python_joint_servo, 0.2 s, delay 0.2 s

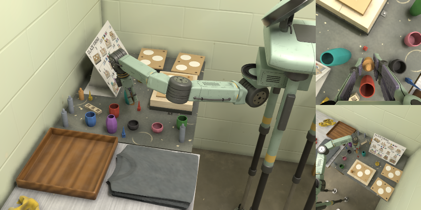R joints -34 102 94 72 64 95 112, 792 -57 98, -22 -13 -97, -50 87 0, 26. Torso joints 619. Base. Camera 427 1415 1158, 13 -80 -59, -98 -18 3
arm.servo_j([-0.587, 1.776, 1.642, 1.250, 1.116, 1.666, 1.952])
arm.gripper.move(0.026)
torso.move(0.619)
base.move(0.000, 0.000, 0.000)

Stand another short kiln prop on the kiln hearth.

arm.servo_j([-0.587, 1.880, 1.569, 1.491, 1.004, 1.634, 1.699])
arm.gripper.move(0.018)
torso.move(0.618)
